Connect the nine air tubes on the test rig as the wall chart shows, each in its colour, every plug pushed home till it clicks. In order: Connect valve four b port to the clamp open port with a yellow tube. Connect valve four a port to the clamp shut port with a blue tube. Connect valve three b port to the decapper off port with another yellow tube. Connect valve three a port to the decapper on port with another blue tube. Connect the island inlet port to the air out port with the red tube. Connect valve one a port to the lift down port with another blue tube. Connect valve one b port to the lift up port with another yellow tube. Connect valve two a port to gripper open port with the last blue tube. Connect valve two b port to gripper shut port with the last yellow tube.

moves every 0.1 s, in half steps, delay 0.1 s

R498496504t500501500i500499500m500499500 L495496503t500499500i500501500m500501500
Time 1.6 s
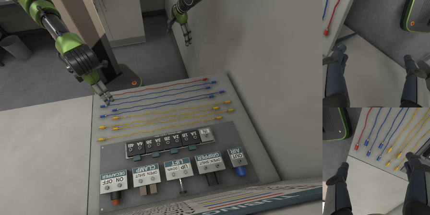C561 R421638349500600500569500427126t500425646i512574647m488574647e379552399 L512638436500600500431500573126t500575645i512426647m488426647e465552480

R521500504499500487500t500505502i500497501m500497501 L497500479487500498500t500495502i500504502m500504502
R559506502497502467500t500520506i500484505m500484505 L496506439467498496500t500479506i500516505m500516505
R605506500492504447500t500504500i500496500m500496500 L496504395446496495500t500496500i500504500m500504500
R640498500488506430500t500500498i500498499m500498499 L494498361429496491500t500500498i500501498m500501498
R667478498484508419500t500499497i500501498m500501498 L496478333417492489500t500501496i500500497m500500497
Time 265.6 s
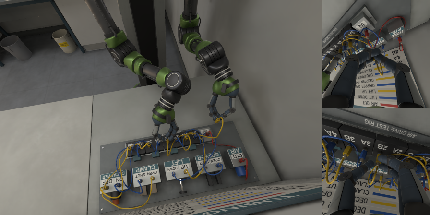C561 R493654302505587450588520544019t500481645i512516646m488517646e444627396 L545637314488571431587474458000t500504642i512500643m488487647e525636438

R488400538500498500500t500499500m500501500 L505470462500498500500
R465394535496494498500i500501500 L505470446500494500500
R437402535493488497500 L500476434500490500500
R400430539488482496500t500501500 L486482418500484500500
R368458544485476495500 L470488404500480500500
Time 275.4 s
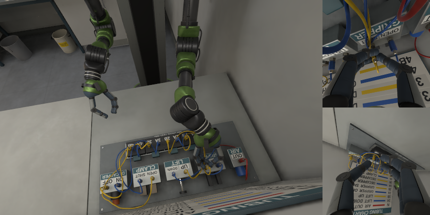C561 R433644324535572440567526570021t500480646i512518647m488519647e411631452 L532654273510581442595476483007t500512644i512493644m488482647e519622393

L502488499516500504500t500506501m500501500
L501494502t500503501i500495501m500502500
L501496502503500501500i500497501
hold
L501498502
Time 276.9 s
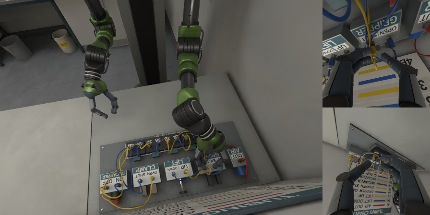C561 R433644324535572440567526570021t500480646i512518647m488519647e411631452 L533653273508586451596480481020t500519645i512482647m488482647e519620389

Lt500493497i500506498m500506498
Lt500499501i500502500m500502500
Lt500498501i500504500m500504500
Lt500499502m500502501
Lt500497501i500504501m500503501
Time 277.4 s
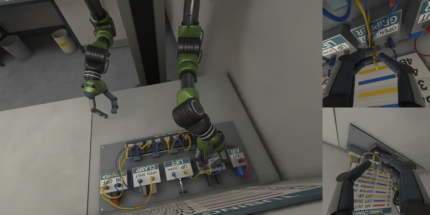C561 R433644324535572440567526570021t500480646i512518647m488519647e411631452 L533653273508586451596480481009t500514645i512488646m488487646e519620389

Lt500496500i500504500m500504500
Lt500495500i500505500m500505500
Lt500495500i500505500m500500499
Li500503500m500501500
Lt500487493i500511495m500512495
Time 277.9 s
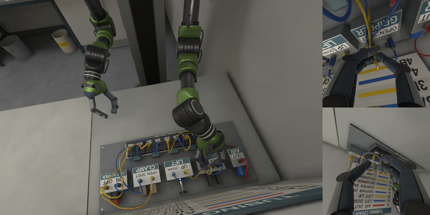C561 R433644325535572440567526570021t500480646i512518647m488519647e411631452 L532653273508586451596480481002t500509646i512491647m488490647e519620389

Lt500477485i500519489m500521490
Lt500475484i500521489m500523489
Lt500479487i500515492
Lt500485492i500509496m500518492
Lt500488494i500506497m500516493
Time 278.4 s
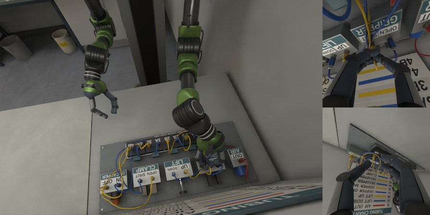C561 R433644324535572440567525570021t500480646i512518647m488519647e411631452 L533653273508586450596480481000t500504643i512500643m488489647e519620389

hold
L502500503
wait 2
L502506503t500484491i500510495m500519492
L500512504t500480489i500512494m500522490
L501524506t500477486i500515492m500525488
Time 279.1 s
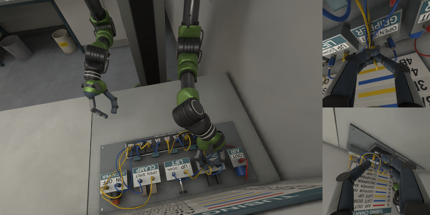C561 R433644325535572440567526570021t500480646i512518647m488519647e411631452 L533653273508586450596480481000t500504643i512499644m488489647e520620389

L502538508t500475483i500517490m500527486
L503548510t500473480i500519488m500530484
L505556509t500472479i500519487m500530483
L506558510i500519488m500530484
L507554508t500473481
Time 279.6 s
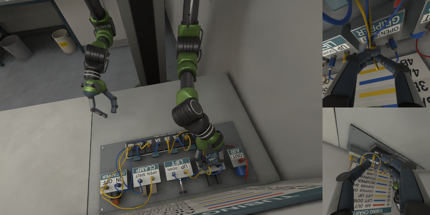C561 R433643325535572440567526570021t500480646i512518647m488519647e411631452 L532655273508585448596480482000t500503642i512501643m488490646e520620390

hold
L507550508
L506534506
L505518504
L505514504
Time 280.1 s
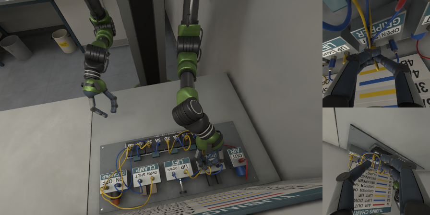C561 R433644325535571440567526570021t500480646i512518647m488519647e411631452 L532655273508584447596480482000t500503642i512502643m488490646e520621390

L505514504
hold
hold
hold
L503508505t500476484i500515491m500527486
L503504505t500489494i500504497m500516493
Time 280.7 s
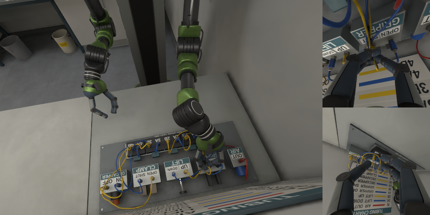C561 R433644325535572440567526570021t500480646i512518647m488519647e411632452 L532655273508586449596480481000t500503642i512502643m488490646e520620390

L503498505t500510502i500486503m500498499
L503496505t500517504i500481504m500492500
L503494505t500518504i500483503m500491500
L502494503m500491501
Lt500504500m500496500
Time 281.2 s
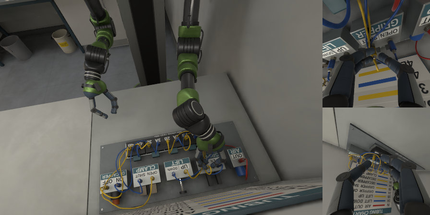C561 R433644324535572440567525570021t500480646i512518647m488519647e411631452 L533655273508586450596480481014t500517645i512486646m488484646e520620390

Lt500499500m500499500
Lm500501500
hold
Lm500501500
hold
L501496502
L501494502
L500492504
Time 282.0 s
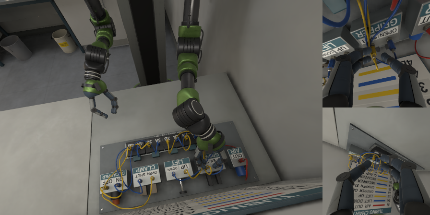C561 R433644324535572440567526570021t500480646i512518647m488519647e411631452 L533654273508586451596480481021t500520646i512482646m488481647e520620390

L499490510
L497478518
L494462529
L493434535
L493408539
